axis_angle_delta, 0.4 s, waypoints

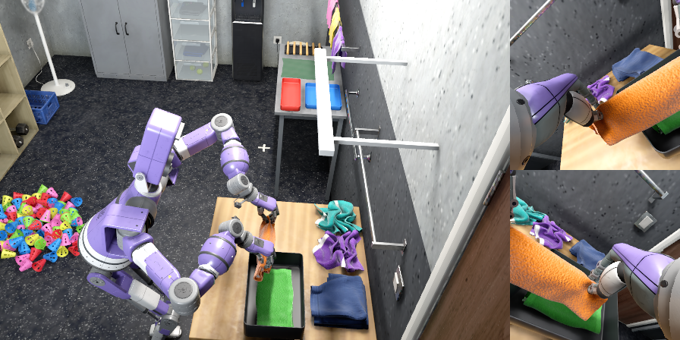R 544 -125 1008, 14 0 -99, 99 0 14, 5, tips 14 33 125, 23 53 126, 9 53 127, -13 49 123. L 543 83 1008, 14 0 -99, -99 0 -14, 3, tips 18 -39 124, 21 -59 126, 2 -55 126, -12 -49 121. Base. Camera 561 -1192 2391, -5 75 -66, 100 8 2

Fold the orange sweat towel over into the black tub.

right position: 0.0 0.0 0.0; rotation: -0.73 -0.17 0.66 0.1; gripper: 0.0; thumb: 0.6 4.0 -1.9; index: -0.4 -2.4 -1.2; middle: -0.4 -1.4 -0.7; ring: 0.1 -0.1 -0.1
left position: 0.0 0.1 0.0; rotation: 0.10 -0.13 0.99 0.1; gripper: 0.0; thumb: 0.2 -3.4 -1.8; index: -0.1 2.4 -1.1; middle: 0.3 1.2 -0.7; ring: 0.0 0.0 0.0
base: -1.3 -4.7 0.1
